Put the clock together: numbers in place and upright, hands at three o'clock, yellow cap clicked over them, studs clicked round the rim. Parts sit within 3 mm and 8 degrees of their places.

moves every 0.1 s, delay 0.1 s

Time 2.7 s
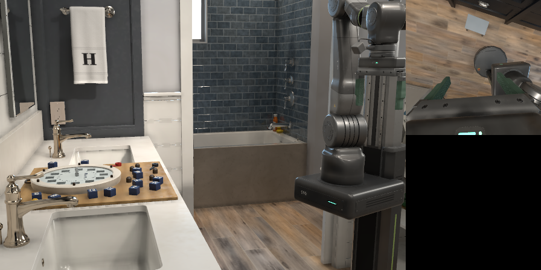C510 R617530536500600500447500585110e621452626

hold
B502498500
B509494501
B518487503
B528480505
R496500501 B536475506
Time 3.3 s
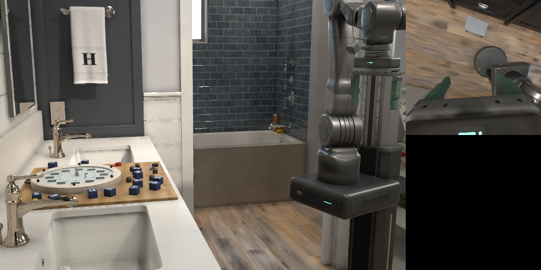C510 R609530536500600500446500584110e613452627

B542470506
B547466507
B551464508
B554463509
B555462509
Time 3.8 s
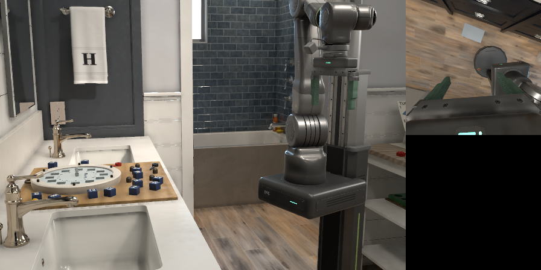C510 R583530537500600500444500583110e588452627

B554462509
B551464508
B547467507
B541470506
B535475506
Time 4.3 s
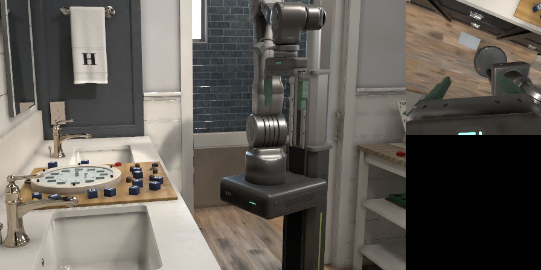C510 R552530537500600500442500581110e554452627

B527481505
B518487503
B509493501
hold
hold
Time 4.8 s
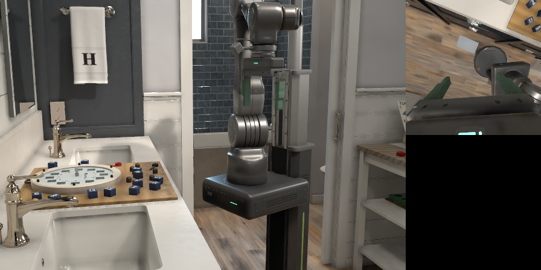C510 R539530537500600500441500580110e538452627

hold
hold
R498500501500500500460
R493503504500499500460
R484507507500497500460
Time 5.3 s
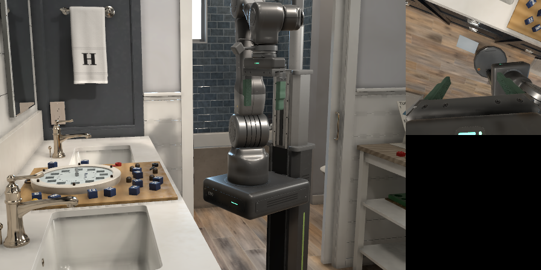C510 R539531538500600500440500580110e538452628

R470514514500495500500
R457522520500493500460
R447532525500492500468
R441541528500490500500
R439546529500490501500
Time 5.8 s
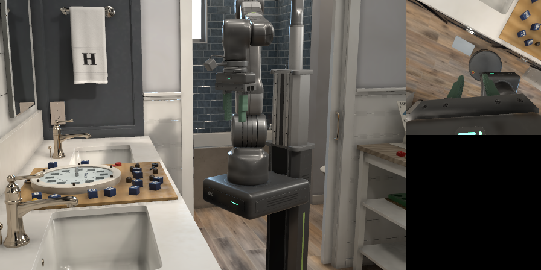C510 R519543547501600500431501573044e540452631

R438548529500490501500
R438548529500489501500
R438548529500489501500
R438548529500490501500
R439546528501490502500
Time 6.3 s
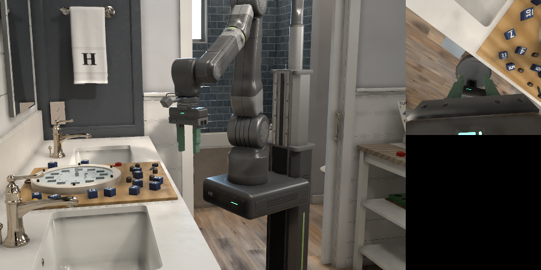C510 R483571564501600499417502556044e534452611

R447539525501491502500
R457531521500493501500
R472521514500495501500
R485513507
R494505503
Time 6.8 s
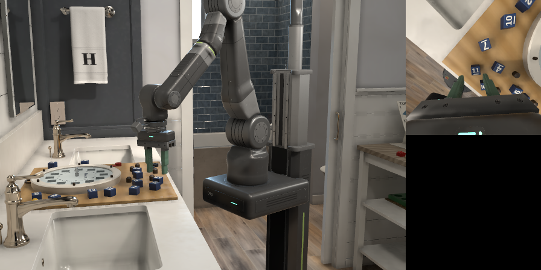C510 R464585573501600500412501547044e518455600

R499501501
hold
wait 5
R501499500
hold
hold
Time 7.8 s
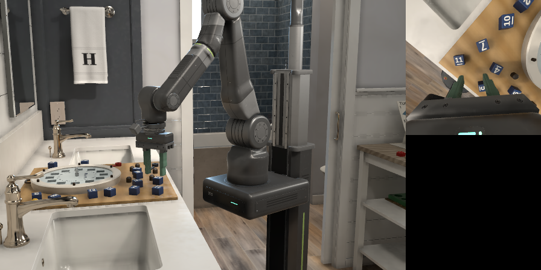C510 R463586574500600500412500547044e516456599

hold
R499497498
R498493495
R496486491
R494481487
R493479485
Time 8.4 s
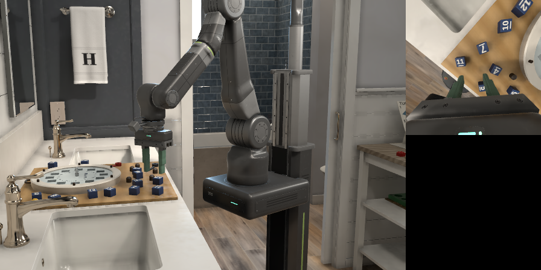C510 R462583571500600500412500547044e517456599

R493480486
R495484490
R497490494
R499495497
hold
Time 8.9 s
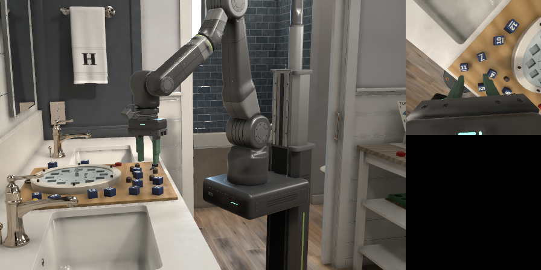C510 R459574565500600500412500547044e519455600

hold
hold
R502504499500499500497
R505509498
R509517496500499500500
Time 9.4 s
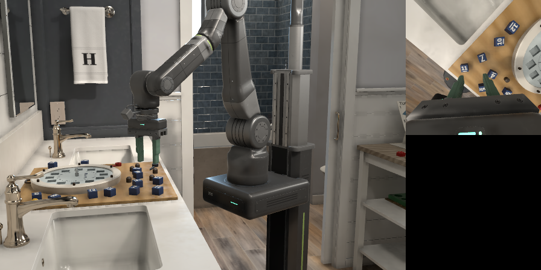C510 R459575564500600500411500546044e519455600

R513524495500499500500
R514528494500498500500
R512527495
R508520497
R505512498499499500500
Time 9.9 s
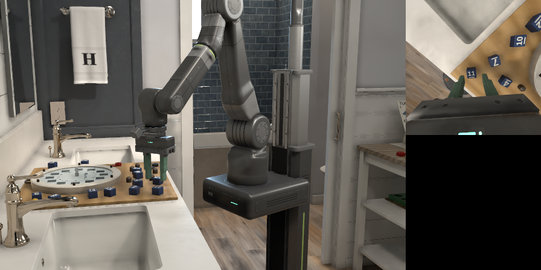C510 R465589561500600501410500544041e514458591

hold
R501501501
hold
hold
R500504500
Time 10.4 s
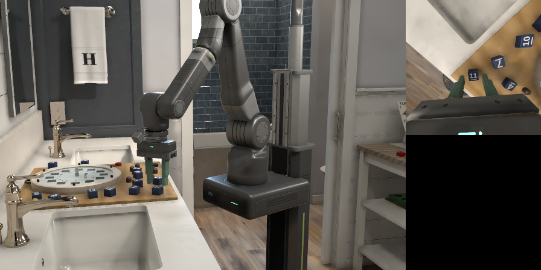C510 R466590561500600500410500543041e514458591

R500509500
R501510500
R501509501500500500460
R500505501
R500502501
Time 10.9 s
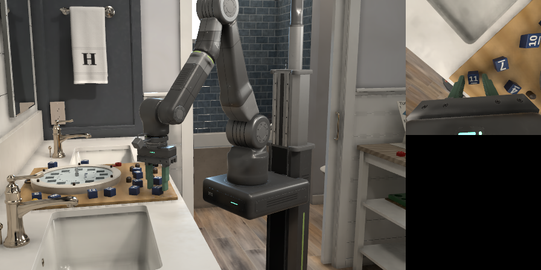C510 R466595561500600500410500543041e511460588

hold
R501500500
hold
hold
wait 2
R500493501
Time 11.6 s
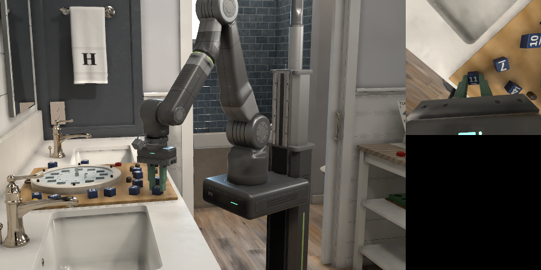C510 R466595561500600500410500543025e511460587

R498485501500501500500
R489477503500504500500
R478473506500507500500
R462480509500511500500
R448490511500515500500
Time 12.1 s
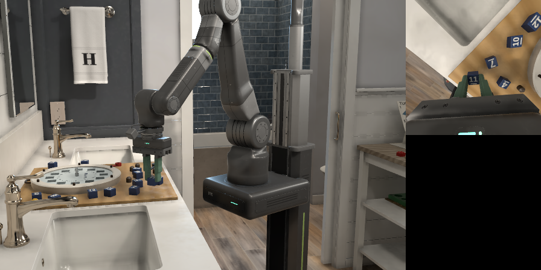C510 R461586562500600500412501548025e513458593

R439497513501518500500
R436499514501520501500
R436500514500520501500
R436500514500520501500
R435500514500519501500
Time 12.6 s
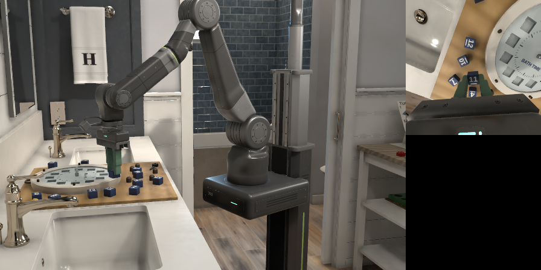C510 R425584570501600500436501577025e491467591

R435500514500519501500
R436502514500520501500
R439504513500519501500
R447506512500517501500
R457506510500514501500
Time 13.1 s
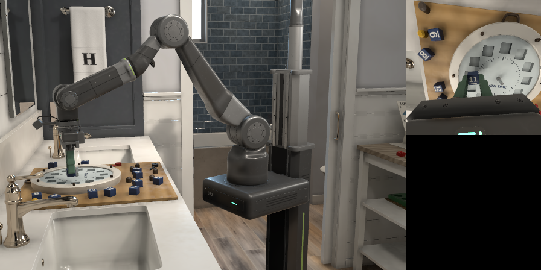C510 R394585577500600500464500593025e472479592

R472504506500509501500
R486502502500504500500
R496500500
hold
hold
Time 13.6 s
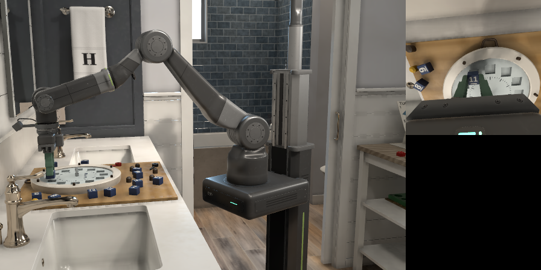C510 R380587580501600500478500598025e462489592

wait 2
R502499500
hold
R502499499
hold
R502499500
hold
R501501501
R501505503500501500500
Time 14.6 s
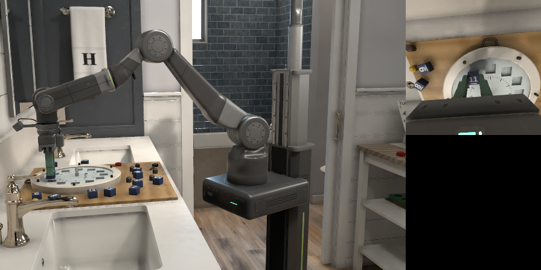C510 R380587580500600500478500598025e463488592

R501508503
R501508502
R501506500
R501504500
R501502500
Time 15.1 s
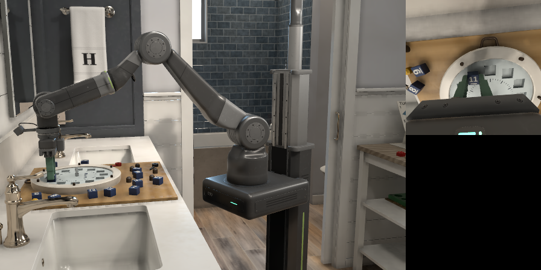C510 R380591581501600500479500598025e461490592

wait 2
R502499500
hold
R501499500500500501510
R501499500500500501508
hold
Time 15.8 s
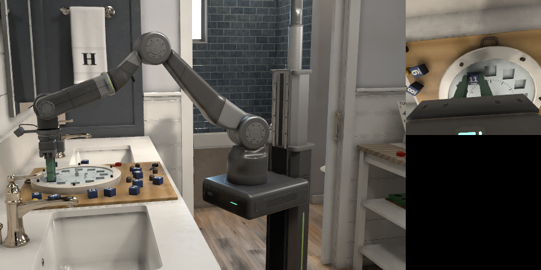C510 R380592581500600500479500598025e461490592

hold
hold
hold
R501496500
R501489500
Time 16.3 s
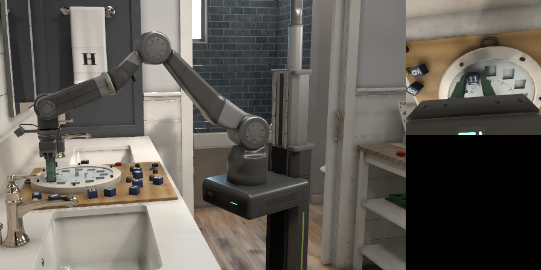C510 R380591581500600500479500598033e462489592

R504484498
R509484495500499500500
R517488489500497500508
R528494482500495500500
R538497474500494500500
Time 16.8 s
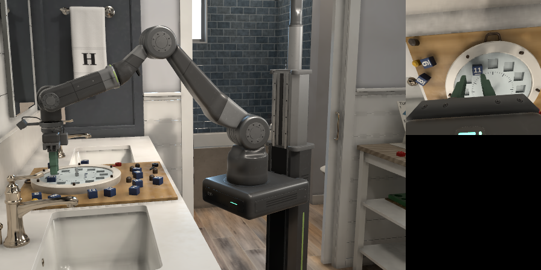C510 R387585576500600500475500597033e468483591

R546499469500493500500
R549500467500493500500
R550502467500493500500
R545505471500493499500
R537509476500494499500
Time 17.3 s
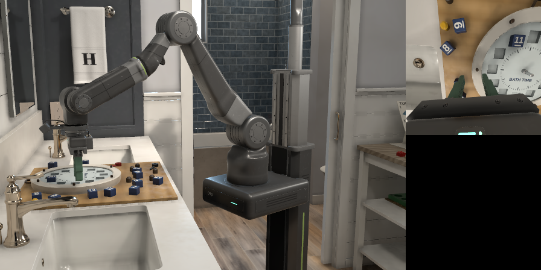C510 R409586560499600500464500593041e480475585

R526510483500496500500
R515508490500497500500
R507504496
hold
hold
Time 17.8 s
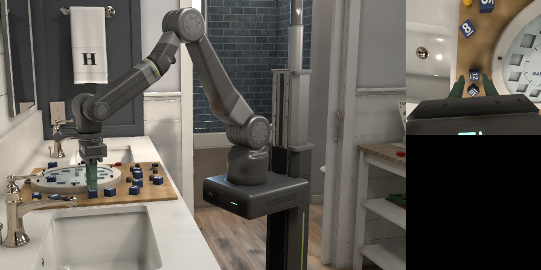C510 R419590554500600500458500591041e486474581

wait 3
R500500501
hold
hold
R501499501
hold
R501500501
R501504501
R501508502500501500500
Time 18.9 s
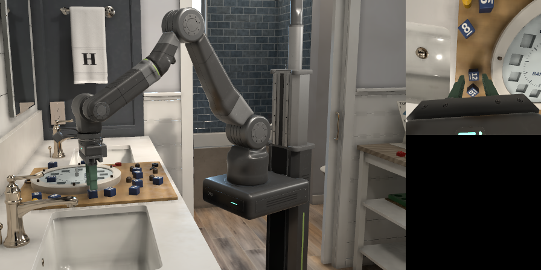C510 R419590554500600500458500591041e486474581

R500509502
R500508501500500500460
R501505500500500500500
hold
R501500500
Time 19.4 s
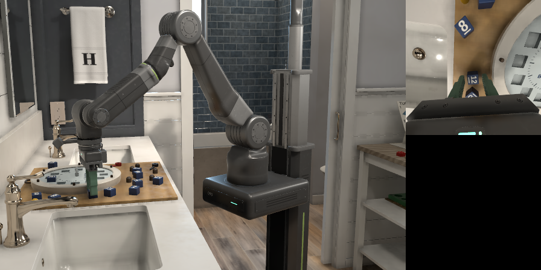C510 R418595554500600500459500591027e484475580

hold
hold
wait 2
R500493501
R499485502500498500500
R493474508500492500500
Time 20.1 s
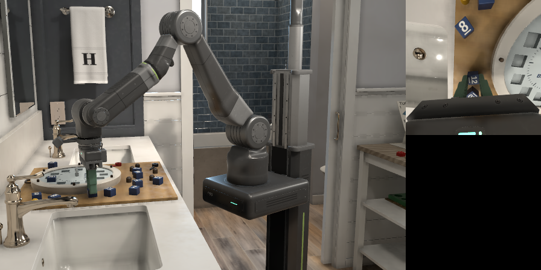C510 R418593554500600500459500591025e484475580

R484469515500485500500
R471475524500475500500
R461486533500466500500
R454494538500459500500
R451498541500456500500
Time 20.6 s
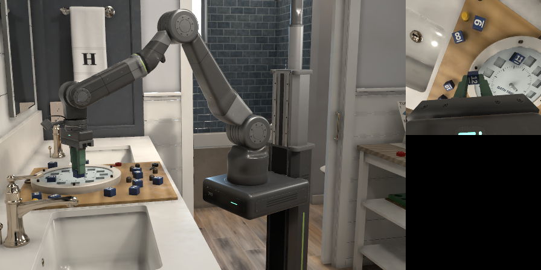C510 R401582569501600500419501558025e478476589

R451500541500455501500
R453500540500456501500
R459502535500462501500
R467505528500470501500
R480508518500480501500
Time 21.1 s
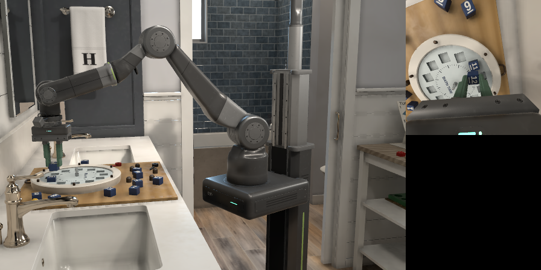C510 R377583588500600500401500489025e462487596

R490510509500489501500
R497508503
R500505500501499500500
hold
R502500499500500500500
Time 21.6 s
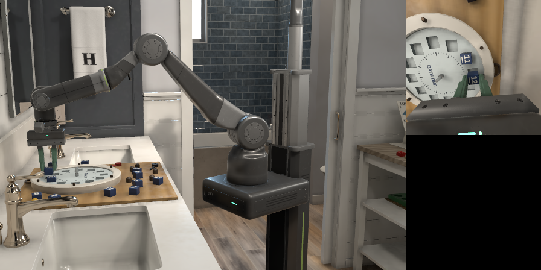C510 R374587591500600500402500479025e459491597

hold
hold
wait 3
R502499499
hold
hold
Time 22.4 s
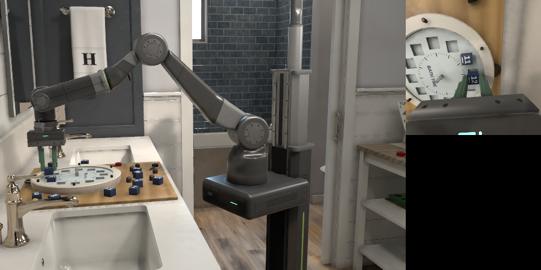C510 R375587591500600500402500479025e459490597

hold
R502503500
R502507500
R502508500500499500500
R501507499
R501505499
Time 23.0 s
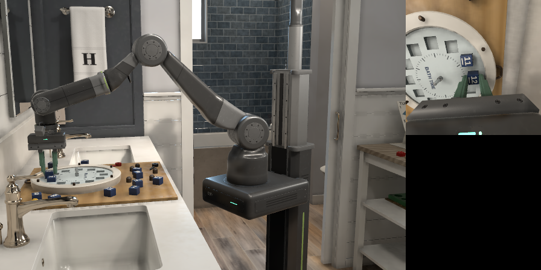C510 R375591591500600500402500478025e458492597

R501503500
R502501500
hold
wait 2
R501499500500500500510
R501499500500500500508
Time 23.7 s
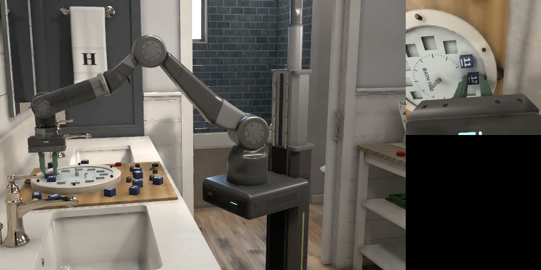C510 R375592590500600500402500478025e458492597

hold
hold
R501495500
R501489500
R502485497
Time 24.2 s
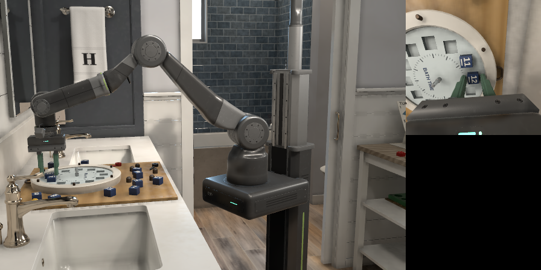C510 R375591590500600500402500478033e458492597

R503484492500499501500
R504488481500498501508
R506494470500496500500
R507499458500494500500
R508500449500493500500
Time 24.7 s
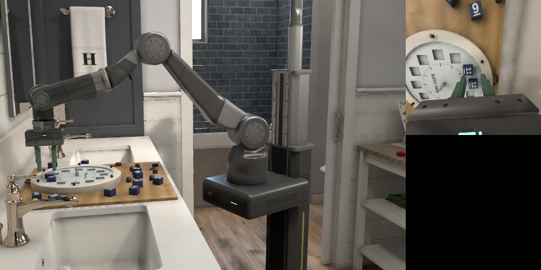C510 R376585581500600500403500474033e461490593

R509500444500493500500
R510501444500493500500
R509504450500494500500
R507509459499495500500
R505510472499496500500
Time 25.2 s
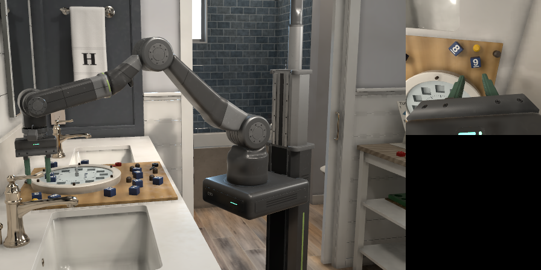C510 R380588550500600500408500462041e463496577

R503508485
R502503493500499500500
hold
R501500500
hold
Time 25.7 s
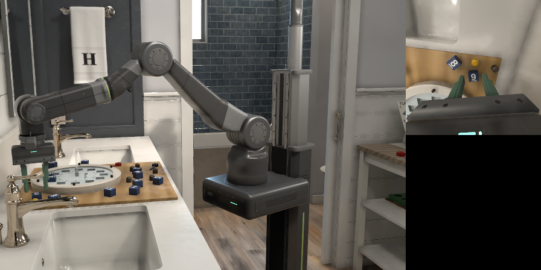C510 R381590546500600500409500459041e463498574

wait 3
R501499501
hold
R501499501
hold
hold
R500504502
R500508503500499500500
R500510502
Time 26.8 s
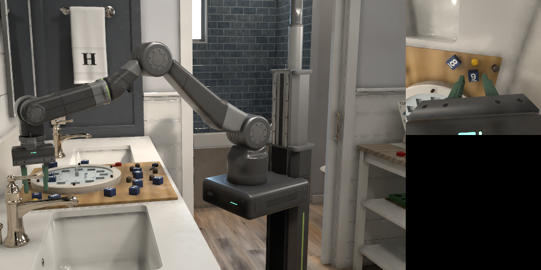C510 R381592547500600500409501459041e462498575

R501508501500500501460
R501505501
hold
hold
hold
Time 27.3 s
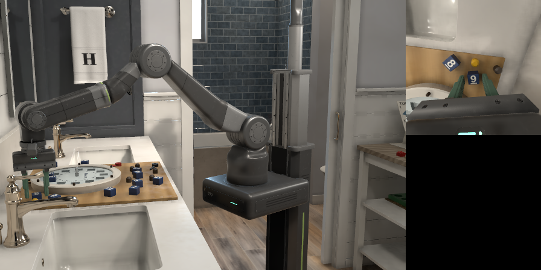C510 R380595547500600500409500459025e461499574

R501499500
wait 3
R501492501
R502485502500502500500
R505477506500511500500
R510475512500522500500
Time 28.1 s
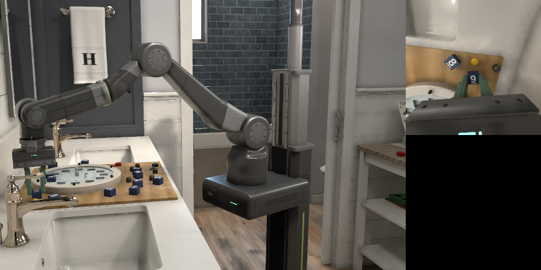C510 R381591547500600500408500462025e463496576

R515481520500536500500
R519492526500547500500
R521498528500551500500
R522499529500553500500
R522500529500554499500
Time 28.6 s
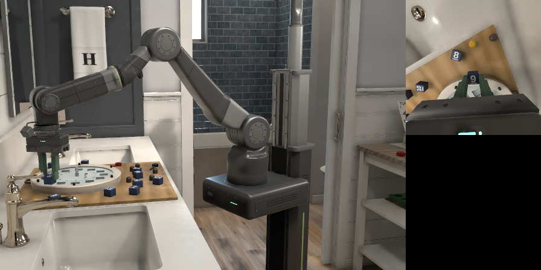C510 R388585558500600500404499528025e469486582

R522501528500553499500
R520503526500549500500
R517504523500542500500
R512504515500529500500
R507503508500516500500
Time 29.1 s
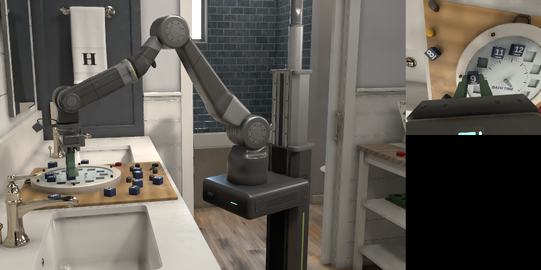C510 R400586573500600500470500595025e476477590

hold
R501499501
R501499500500500500500
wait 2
R500503500
R500507499
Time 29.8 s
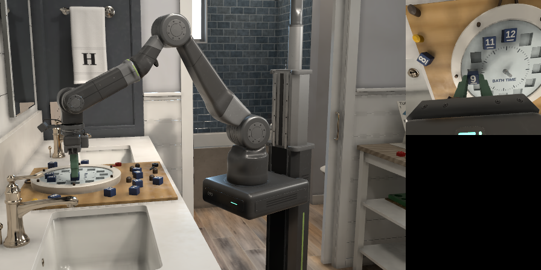C510 R401587574500600500479500598025e476477590

R501508499
R502508500
R501506501
R501504500
R501501500
